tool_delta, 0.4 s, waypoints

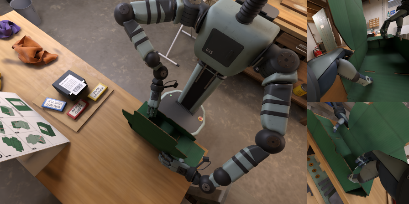R 89 732 313, 4 98 -20, -28 -18 -94, 40, tips 12 13 105, 18 65 105, 3 66 105, -10 65 101. L 168 777 109, -26 67 69, 94 35 2, 76, tips 16 4 104, 17 -79 106, 3 -89 105, -11 -90 102. Base. Camera 805, 10 89 44, 99 -11 0

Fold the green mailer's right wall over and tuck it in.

R505500509508500499485t501504500i500499500m500500500r500501501 L498502506500500502499t487501499i502504501m500500500r500500500 B500500500
